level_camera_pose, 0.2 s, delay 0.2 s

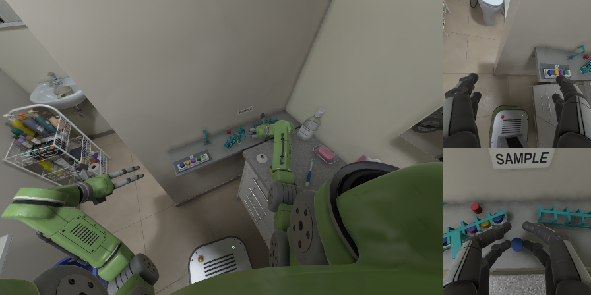R 195 650 614, -31 71 64, 90 0 43, 17, tips 18 -17 147, 18 17 147, -18 18 147, -18 -19 147. L -391 546 246, 8 80 59, 88 -34 33, 126, tips 18 74 147, 18 -74 147, -18 -74 147, -18 74 147. Base. Head -16 53. Camera 1623, 0 80 60, 100 0 0
R549663404469571564590500543017t500500500i500500500m500500500r500500500 L402636311508580559588466533126t500500500i500500500m500500500r500500500 B500500500 E500500

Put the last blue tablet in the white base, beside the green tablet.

R544657404465571562587500549018m500496498r500505498
